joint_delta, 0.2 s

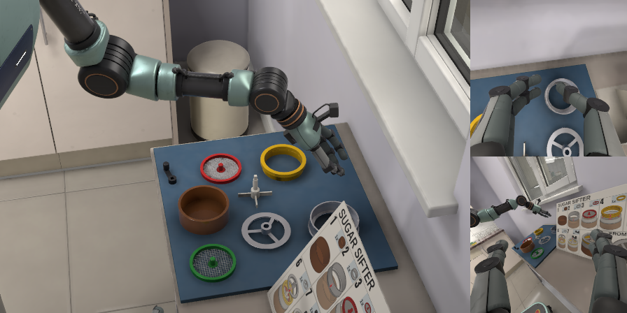R joints -5 24 77 115 -75 4, 451 -190 245, 34 94 -7, 88 -34 -34, 126, tips 0 -75 146, 12 74 147, -12 74 147. L joints 12 14 78 10 -51 99, 625 354 160, 63 8 -78, 17 -99 3, 23, tips 0 21 145, 12 -19 146, -12 -19 146. Torso joints 836. Camera 648 -853 1266, -14 72 -67, 98 19 0

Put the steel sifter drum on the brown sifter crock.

L503496475499521495497t500497499i500503500m500503500
